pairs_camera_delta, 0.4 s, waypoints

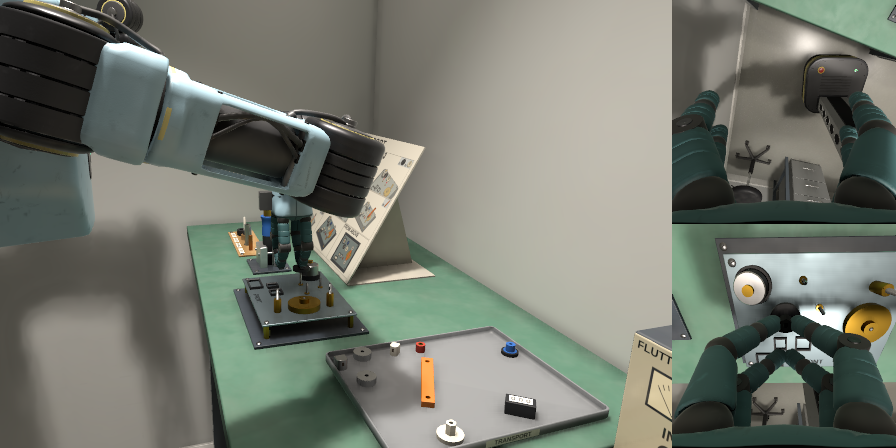R -79 62 900, -2 97 26, 31 25 -92, 6, tips 19 -10 131, 19 13 130, -19 7 130, -19 -5 131. L -407 -177 1021, -2 97 26, 58 22 -78, 112, tips 19 66 131, 19 -66 131, -19 -66 131, -19 66 131. Base. Camera 373, 2 -97 -26

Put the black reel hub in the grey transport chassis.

R: position x=+1 y=+3 z=+1 rotation rx=+0.0 ry=-5.0 rz=-1.3 grip=-6 thumb thumb_x=+0 thumb_y=+5 thumb_z=-2 index index_x=+0 index_y=-9 index_z=-4 middle middle_x=+0 middle_y=-8 middle_z=-4 ring ring_x=+0 ring_y=+9 ring_z=-4 | L: position x=+0 y=+0 z=+0 rotation rx=+0.0 ry=+0.0 rz=+0.1 | base forward=+0 left=+0 turn_left=+0.0
